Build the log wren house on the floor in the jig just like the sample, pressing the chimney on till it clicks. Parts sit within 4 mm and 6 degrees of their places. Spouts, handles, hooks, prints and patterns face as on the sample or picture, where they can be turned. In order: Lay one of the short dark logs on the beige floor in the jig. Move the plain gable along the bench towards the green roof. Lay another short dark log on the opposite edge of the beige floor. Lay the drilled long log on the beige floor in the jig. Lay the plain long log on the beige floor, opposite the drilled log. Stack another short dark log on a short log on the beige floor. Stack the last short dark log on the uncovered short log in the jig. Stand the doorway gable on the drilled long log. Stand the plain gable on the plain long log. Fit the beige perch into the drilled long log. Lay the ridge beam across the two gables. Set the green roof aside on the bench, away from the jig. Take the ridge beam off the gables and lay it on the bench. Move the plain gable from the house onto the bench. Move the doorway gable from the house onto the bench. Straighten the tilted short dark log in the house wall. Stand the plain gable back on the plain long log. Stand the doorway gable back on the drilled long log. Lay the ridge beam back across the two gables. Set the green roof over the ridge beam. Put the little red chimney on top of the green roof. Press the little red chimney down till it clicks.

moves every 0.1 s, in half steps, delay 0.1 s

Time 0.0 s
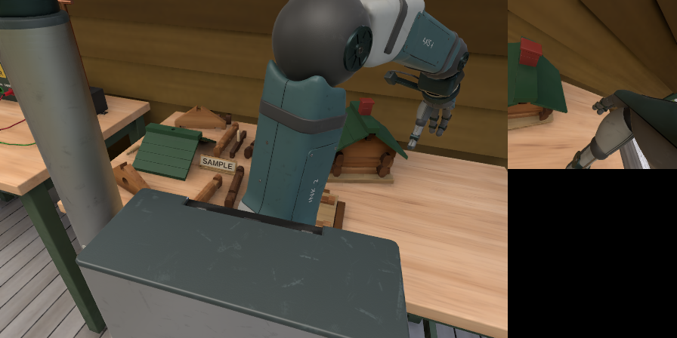C536 R605596407499600501578500563096t515488623i521606624m504606625e518526330

hold
R500496500
R500488500e500488500
R500474500e500474500
R500462500e500462500
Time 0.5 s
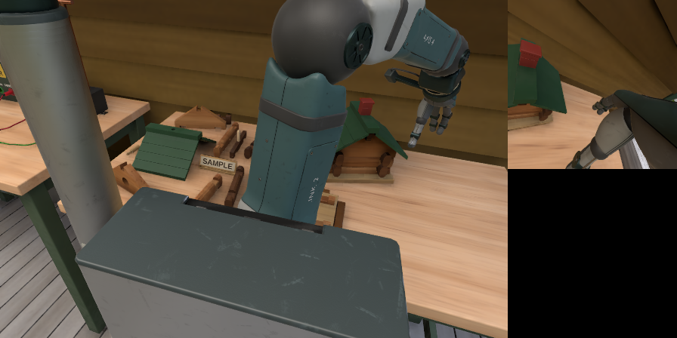C536 R605594407499600501578500563096t515488623i521606624m504606625e518525330

R500454500e500458500
R500448500e498456500
R500452500e500456500
R500456500e500456500
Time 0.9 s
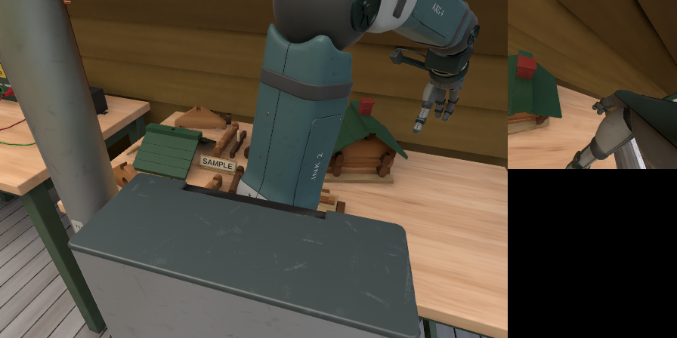C536 R605584407499600501578500563096t515488623i521606624m504606625e518517330

R500458500e500456500
R500456500e500456500
R500456500e500456500
R500456500e500456500
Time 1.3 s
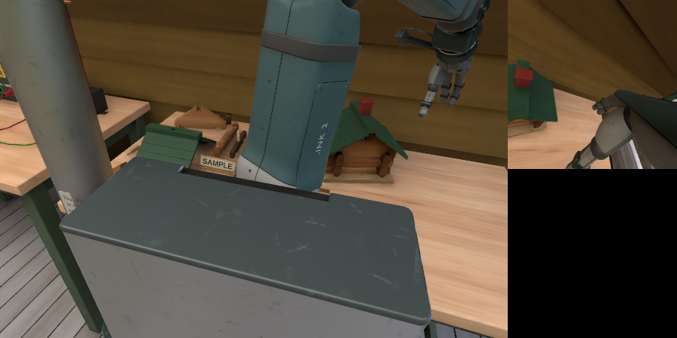C536 R605575407499600501578500563096t515488623i521606624m504606625e518508330

R500458500e500456500
R500454500e500456500
R500456500e500456500
R500458500e500456500
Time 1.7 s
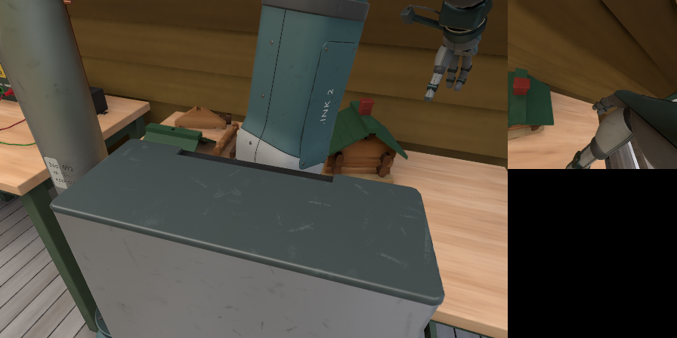C536 R605565407499600501578500563096t515488623i521606624m504606625e518498330

R500460500e500456500
R500456500e500456500
R500460500e500456500
R500468500e502458502
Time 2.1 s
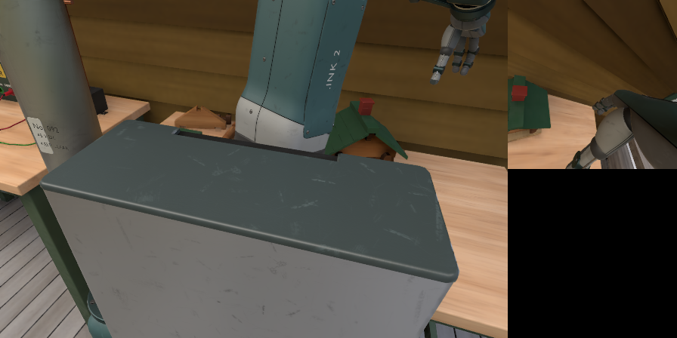C536 R605556407499600501578500563096t515488623i521606624m504606625e518489330

R500482500e502472502
R500494500
hold
hold
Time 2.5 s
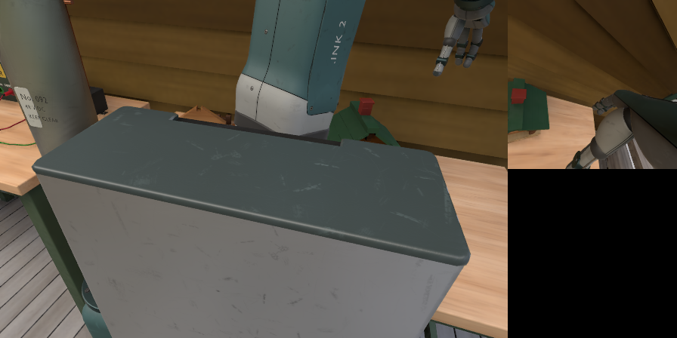C536 R605553407499600501578500563096t515488623i521606624m504606625e518483330

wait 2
Rt504502501i500502499
Rt531521502i501510496m500507499
Rt555551491i503526485m500518496
Rt553577470i505533477m500531489
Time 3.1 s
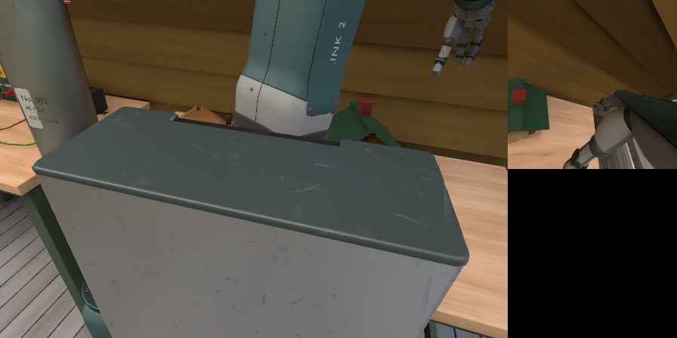C536 R605553407499600501578500563096t536499625i522611622m504611625e518483330

Rt518587455i504527478m500536480
Rt489566461i503517483m500523485
Rt479536479i501507492m500511491
Rt487512495i500499500m501505495
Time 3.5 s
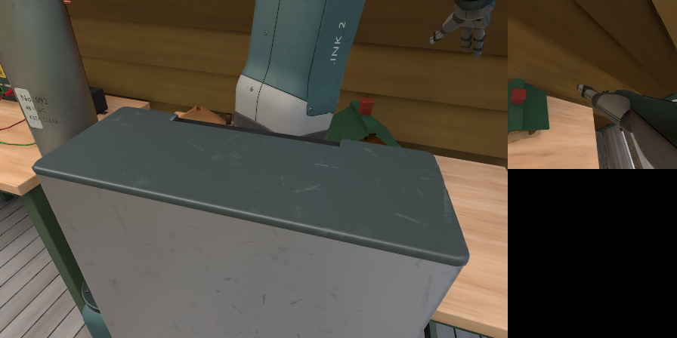C536 R605553407499600501578500563040t574589582i526641601m504647608e518483330

Rt494504499i499484511m501495504
Rt501498501i498462513m500471514
Rt499498503i498452505m500447512
Rt504495503i498460493m500446499
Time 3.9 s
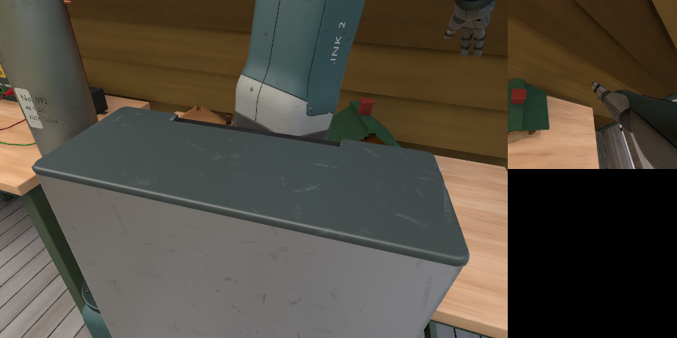C536 R605553407499600501578500563005t560600577i524611614m504630617e518483330

Rt504496502m500466493
Ri500492495
Rm500496498
Ri500499499
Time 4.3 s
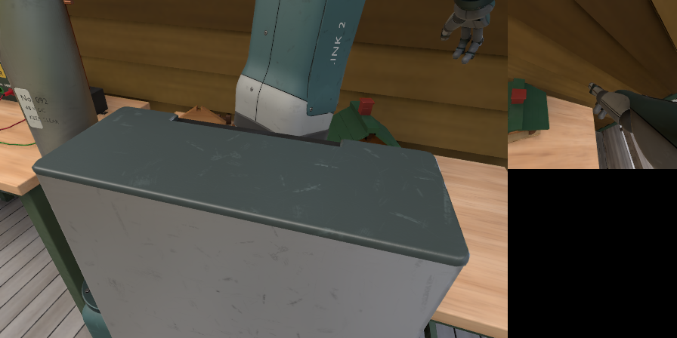C536 R605553407499600501578500563000t564596579i523581606m504585612e518483330

R496504502i499477481m501474479
R486510507498498504500i499475479m501473477
R467522519496494508500i500481478m500479476
R447536530493492512500t499500500i500499498m499499498
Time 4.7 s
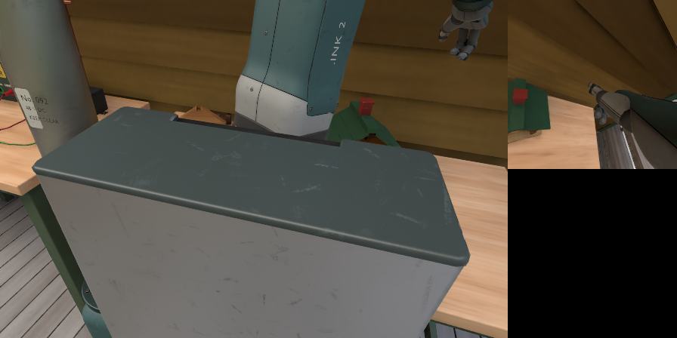C536 R604554407498600500577501563000t565596579i522561590m506562595e518483330

R432548539493490514500t498501500i500499498m500499498
R422554545491488516500t496502500i500499497m500498497
R418556546489486516500t495502499i500498496m500497496
R418558546489486516500t495502499i500498496m500498495
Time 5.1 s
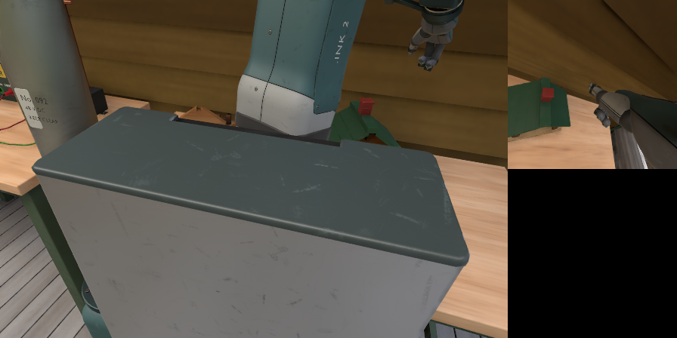C536 R589565415488599494571513569000t562597579i522555581m505556585e520484334

R416556546489488516500t495502499i500498497m500498496
R416556548489488516500t505498501i500499498m500499498
R418556548487488513500
R420560549487488513500
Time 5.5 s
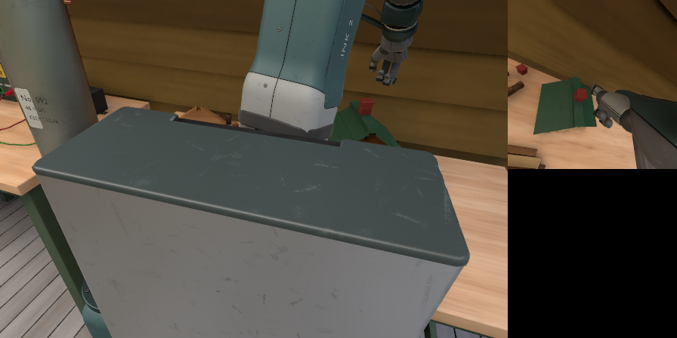C536 R572577424479596484562526574000t561597579i522554578m505554582e522486342

R422562547487490511500
R424566543487490511500
R426568543486490509500
R426570543486490509500
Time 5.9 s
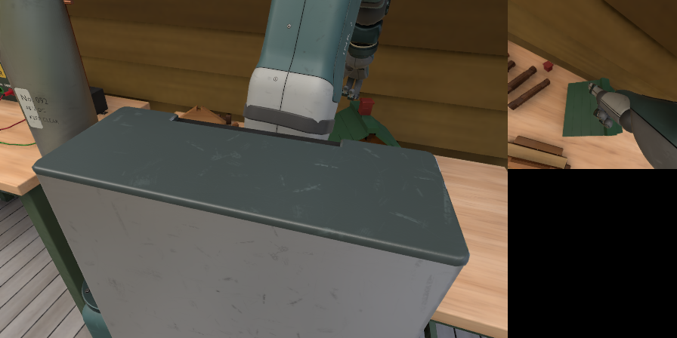C536 R558588432474593474555537575000t564596580i522554578m505554582e524488351

R428570543486490507500
R428570541488490505500
R430570541488490505500
R430570541486490505500
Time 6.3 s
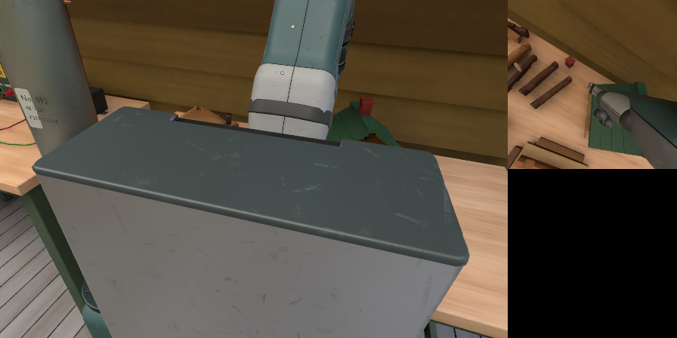C536 R543602440471588462547548574000t564596580i522554578m505554582e525495365

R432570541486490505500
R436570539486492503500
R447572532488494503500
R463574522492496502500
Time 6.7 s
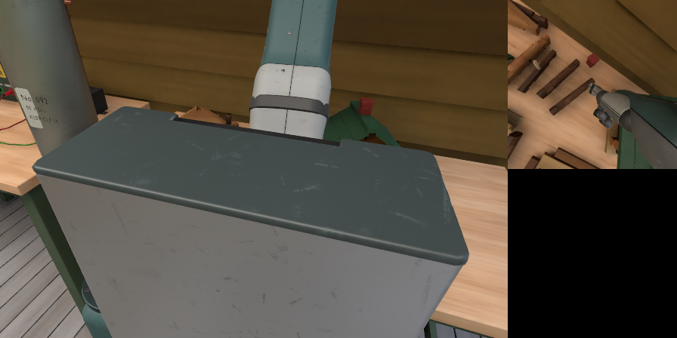C536 R530617448471582451540557572000t564596580i522554578m505554582e522506381

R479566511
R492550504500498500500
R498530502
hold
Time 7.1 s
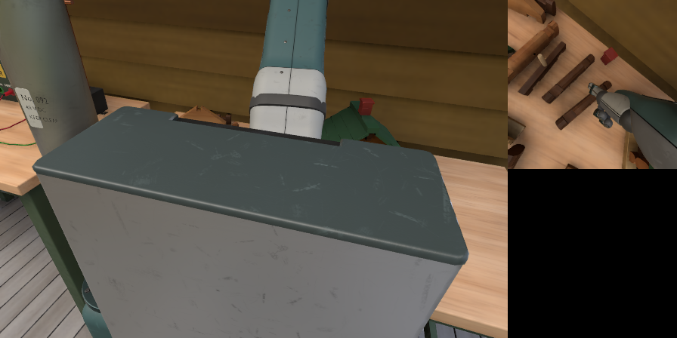C536 R524631451472580446537561570000t564596580i522554578m505554582e521515390

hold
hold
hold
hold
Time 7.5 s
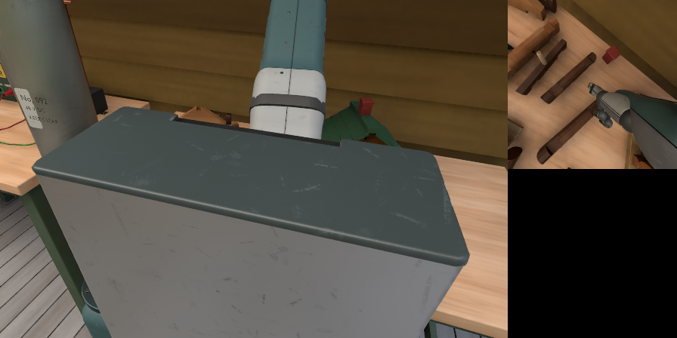C536 R524632451472580447537560570000t564596580i522554578m505554582e521516390

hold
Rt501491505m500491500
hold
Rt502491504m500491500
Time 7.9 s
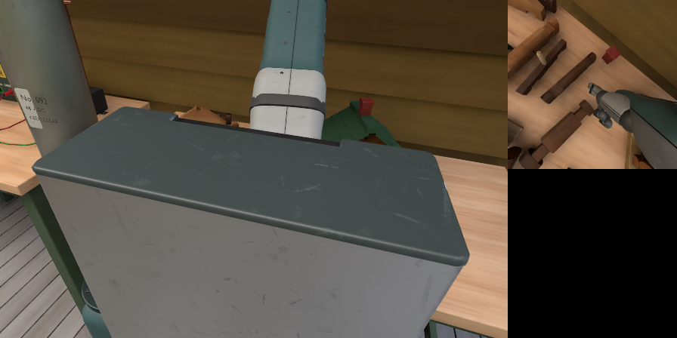C536 R524632451472580447538560570000t564594581i522554578m505552582e521515390

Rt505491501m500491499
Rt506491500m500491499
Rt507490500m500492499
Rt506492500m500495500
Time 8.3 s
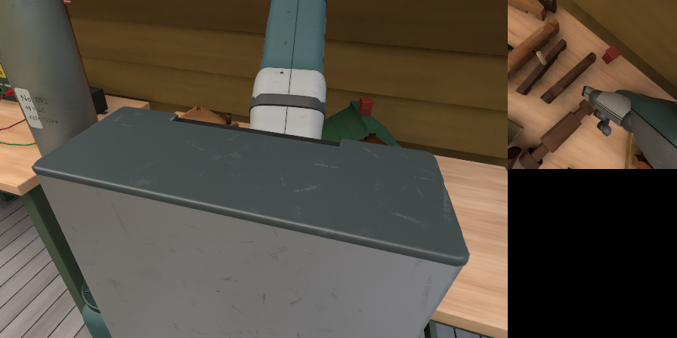C536 R524632451472580447538560570000t568582585i522554578m505539582e521515390

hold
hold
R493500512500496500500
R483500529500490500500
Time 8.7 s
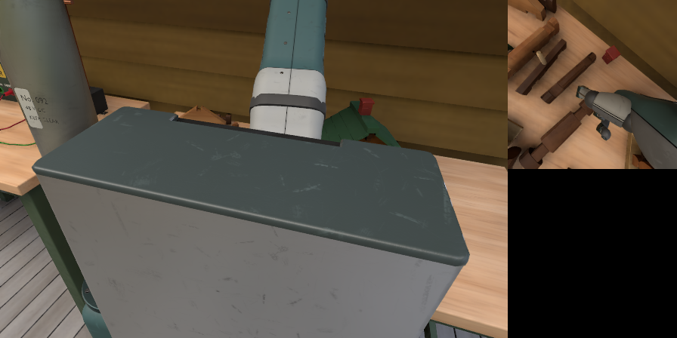C536 R524632451472580447538560570000t574575585i522554578m505534582e521515390

R468502549500482500500
R459502562500478500500
R465502557500480500500
R476502541500486500500
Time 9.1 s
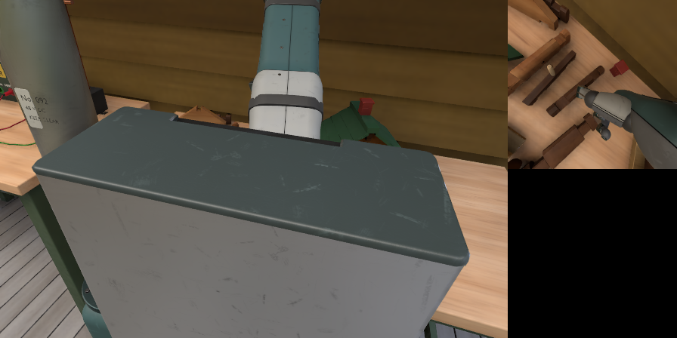C536 R518632462479580443528560575000t574574585i522554578m505534582e517524396

R489500520
R496500506
hold
hold
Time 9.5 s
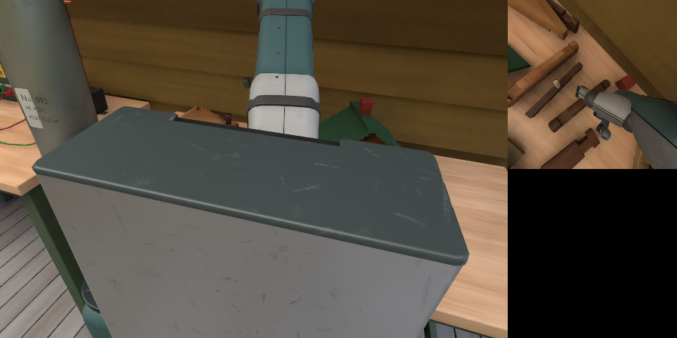C536 R516632465481580443525560576000t574574585i522554578m505534582e516526397

hold
R496500492
R493500486
R491502484t499501500
R491502484
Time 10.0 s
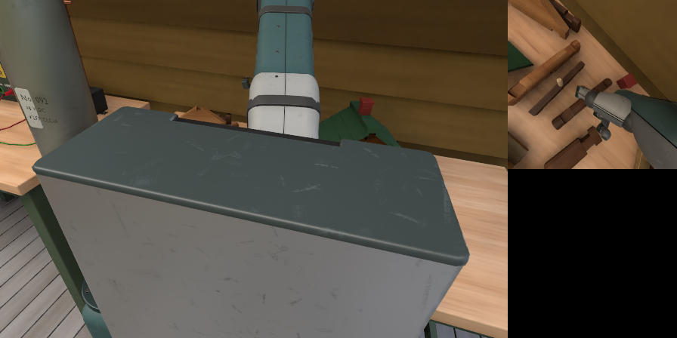C536 R515632464481580443525560576000t574574585i522554578m505534582e516525397

R494502490
R498500496t499500500
hold
hold
Rt500500499
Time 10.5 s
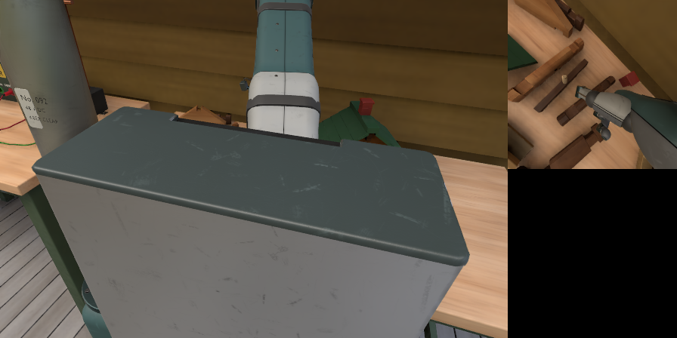C536 R514633462481580443525560576000t572575585i522554578m505534582e515523396

Rt499500499
Rt501500500
Rt502499501
R500502500
R500514500
R500528500502498500500
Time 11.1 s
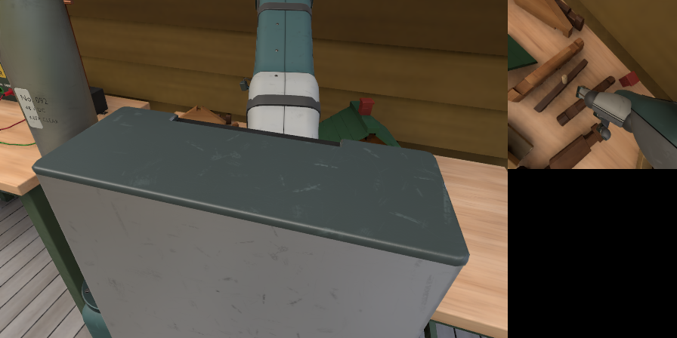C536 R514633462481580443525560576000t574574585i522554578m505534582e515524396

R500546500
R498556500
R496546502
R496528502
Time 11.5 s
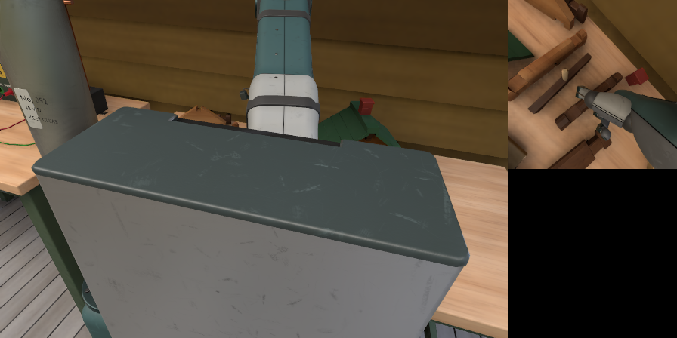C536 R513641462482580443524560576000t574574585i522554578m505534582e515528398

R498512500
hold
hold
hold
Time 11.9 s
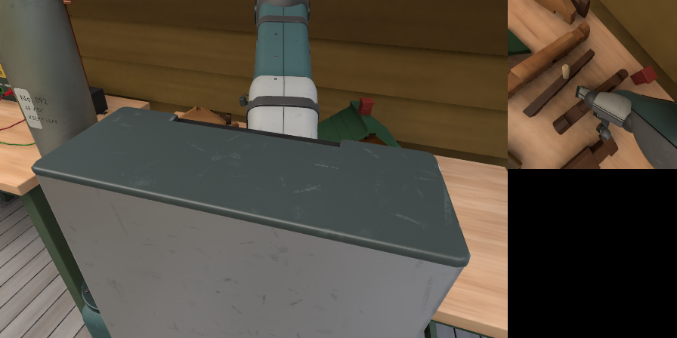C536 R513645462482580443524559577000t574574585i522554578m505534582e515530400

Rt484511495
hold
Rt487508495
Rt492504497
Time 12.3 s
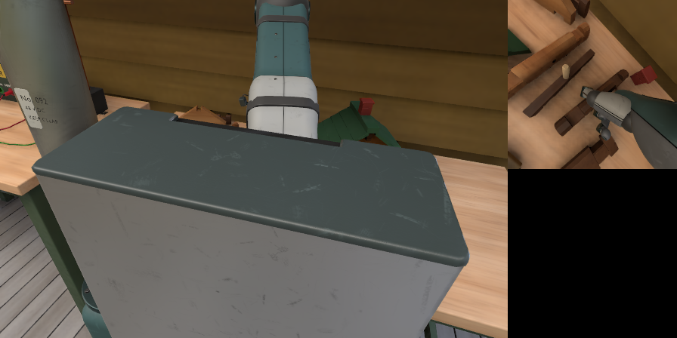C536 R513645462482581444524559577000t563582581i522554578m505534582e515530400

Rt496504496
Rt496503496
Rt498502497
Rt499500498
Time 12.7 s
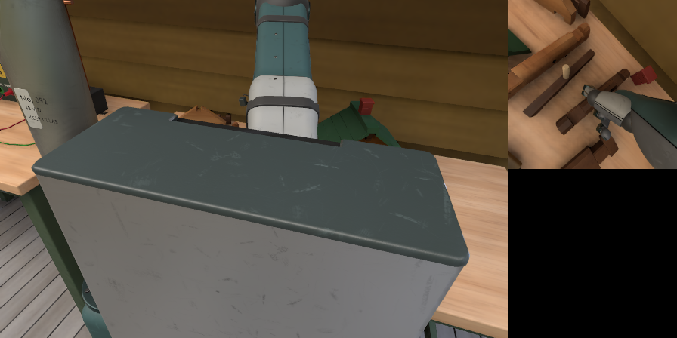C536 R513645462482581444524559577000t562584578i522554578m505534582e515530400

Rt500499498
Rt500498499
Rt500499498
Rt499500498
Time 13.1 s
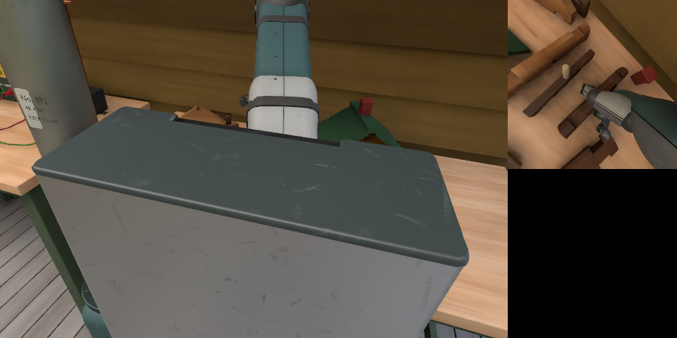C536 R513645462482581444524559577000t563582576i522554578m505534582e515530400

Rt497501498
Rt494503497
Rt489506495
Rt485508494
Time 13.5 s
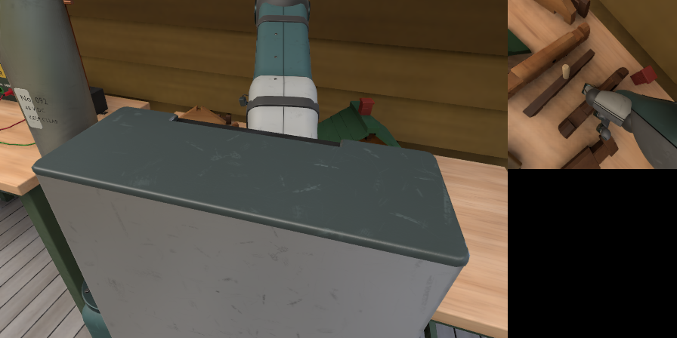C536 R513645462482581444524559577000t562584574i522554578m505534582e515530400

Rt481509493
Rt479509494
Rt478507496
Rt479505499
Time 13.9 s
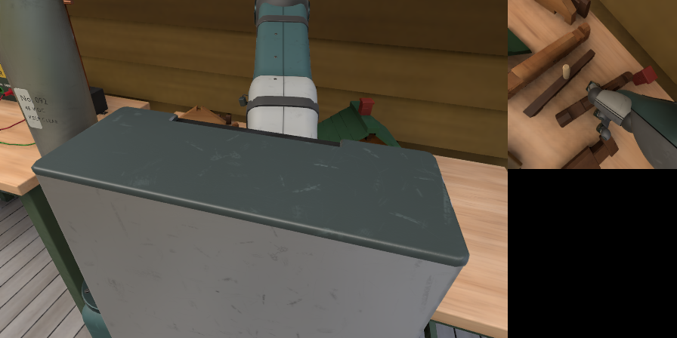C536 R513645462482581444524559577000t558591569i522553578m505534582e515530400

Rt481502503
R500496498t482500505i500500501
R500488498
R500472498
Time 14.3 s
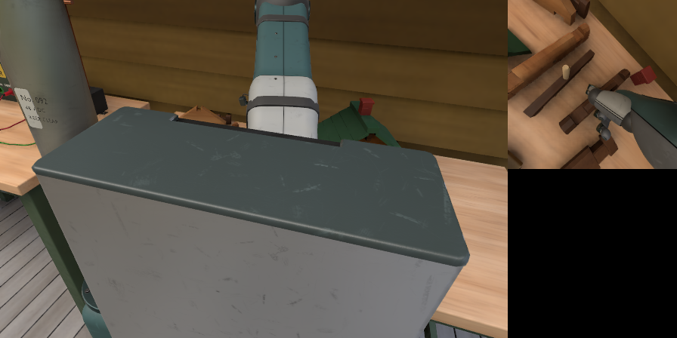C536 R513644462482580444524559577000t556587578i523553578m505534582e515529399

R500452500
R502440496
R504440490
R513450475498498500500
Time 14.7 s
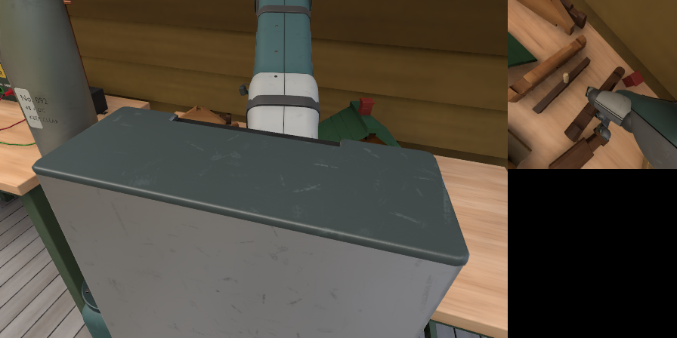C536 R513633461482580443524560577000t556587579i523553578m505534582e515522395

R524464453498496500500
R535482427500494500500
R542494410500492500500
R546502400500490500500
